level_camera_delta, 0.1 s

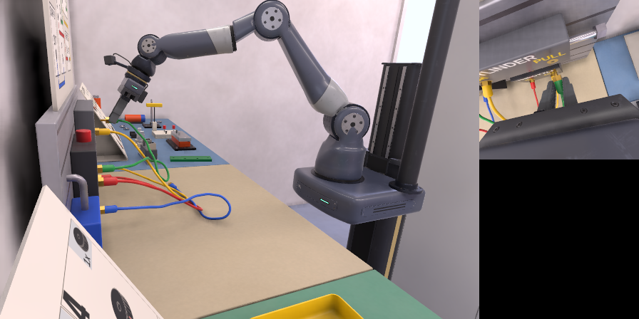R -349 150 878, -46 87 -21, -42 0 91, 16. Base. Camera 1209, 2 27 96, 100 -7 0

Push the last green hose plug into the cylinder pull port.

R491500496500500500484 B500500500
